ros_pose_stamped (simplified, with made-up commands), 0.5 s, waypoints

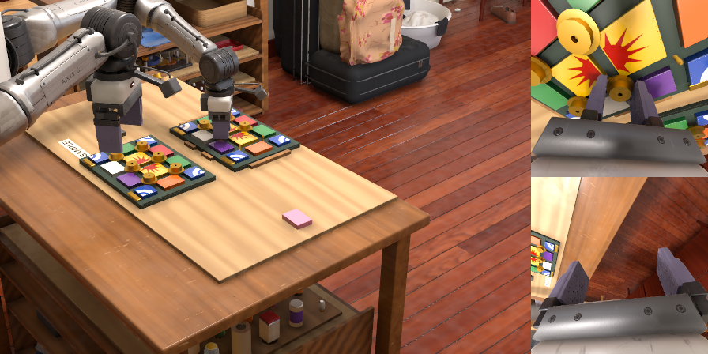R 460 -202 358, 0 0 -100, 0 -100 0, 94. L 470 439 49, 0 0 -100, 15 -99 0, 34. Base. Camera 941 -1415 991, -17 85 -49, 98 19 -1
right_pose: {position: {x: 0.4602, y: -0.2024, z: 0.3583}, orientation: {x: 1.000, y: 0.000, z: 0.000, w: 0.000}}
right_gripper: {position: 0.0940}
left_pose: {position: {x: 0.4703, y: 0.4392, z: 0.0488}, orientation: {x: -0.997, y: -0.073, z: 0.001, w: 0.001}}
left_gripper: {position: 0.0336}
base: {forward: 0.0000, left: 0.0000, turn_left: 0.000}

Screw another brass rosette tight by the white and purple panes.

right_pose: {position: {x: 0.4602, y: -0.2026, z: 0.3586}, orientation: {x: 1.000, y: 0.000, z: 0.000, w: 0.000}}
left_pose: {position: {x: 0.4708, y: 0.4390, z: 0.0487}, orientation: {x: -0.777, y: -0.630, z: 0.001, w: 0.001}}
base: {forward: 0.0001, left: -0.0001, turn_left: 0.000}
